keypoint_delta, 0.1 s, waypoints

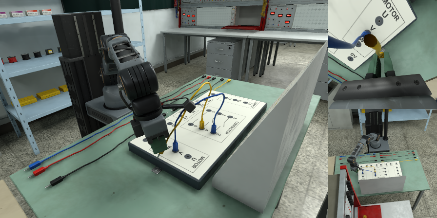R -31 335 438, 17 98 6, 31 0 -95, 12. Base. Camera 431, -2 46 89, 100 5 0

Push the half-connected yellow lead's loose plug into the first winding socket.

R514512497568476510561475533 B500500500
